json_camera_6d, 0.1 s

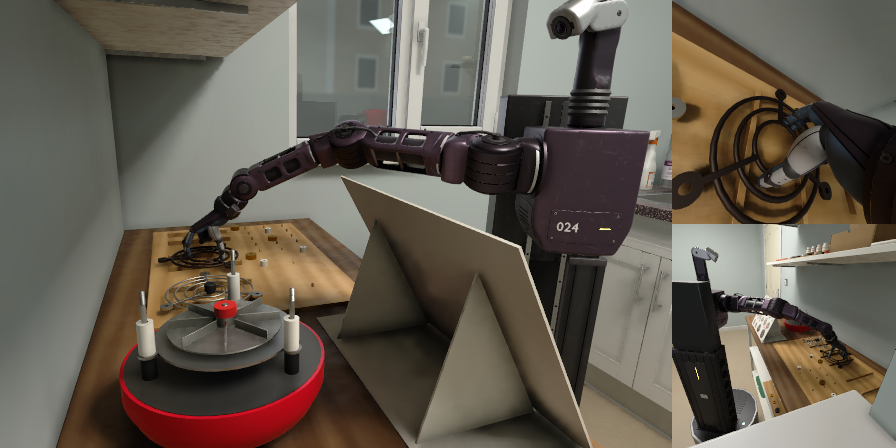R -314 76 1054, -3 97 26, -100 -4 5, 70, tips 13 -2 105, 20 81 106, 5 80 106, -8 35 48, -18 34 43. Base. Camera 375, 2 -97 -25
{"arm": {"position": [-0.314, 0.076, 1.054], "rotation": [-0.062, 0.255, -0.965, -0.998, -0.044, 0.053], "gripper": 0.070, "thumb": [0.013, -0.002, 0.105], "index": [0.020, 0.081, 0.106], "middle": [0.005, 0.080, 0.106], "ring": [-0.008, 0.035, 0.048], "little": [-0.018, 0.034, 0.043]}, "base": [0.000, 0.000, 0.000]}

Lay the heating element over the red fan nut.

{"arm": {"position": [-0.314, 0.070, 1.051], "rotation": [-0.062, 0.255, -0.965, -0.998, -0.046, 0.052], "gripper": 0.055, "thumb": [0.013, 0.017, 0.106], "index": [0.019, 0.070, 0.107], "middle": [0.005, 0.071, 0.105], "ring": [-0.008, 0.035, 0.048], "little": [-0.018, 0.034, 0.043]}, "base": [0.000, 0.000, 0.000]}
